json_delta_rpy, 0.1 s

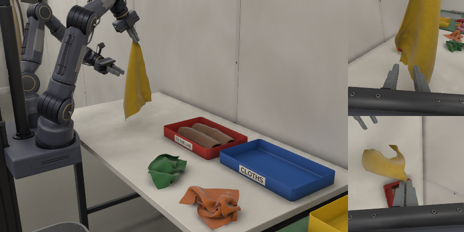R 513 -30 1220, 48 0 -88, 88 0 48, 2. L 495 124 1039, 43 -84 -33, -89 -45 -2, 28. Base. Camera -387 -1706 1504, 52 79 -33, 83 -55 -2

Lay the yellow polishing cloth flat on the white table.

{"right": {"grip": 0.00}, "left": {"position": {"x": 0.5, "y": -3.8, "z": 0.7}, "rotation": {"roll": -0.5, "pitch": -0.3, "yaw": 3.3}}}
